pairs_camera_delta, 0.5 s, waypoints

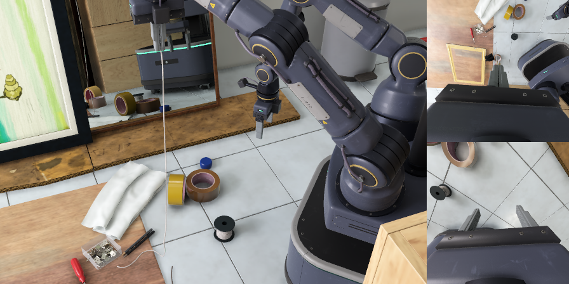R 166 -50 1900, -1 75 66, 42 -60 69, 82. L -122 -220 1314, -1 75 66, 95 -21 25, 0. Camera 1465, 1 -75 -66

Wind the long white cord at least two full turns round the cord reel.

R: position x=+0 y=+0 z=+0 rotation rx=+0.0 ry=+0.0 rz=-0.2 | L: position x=+0 y=+0 z=+0 rotation rx=+0.0 ry=-0.4 rz=-0.1 grip=-1
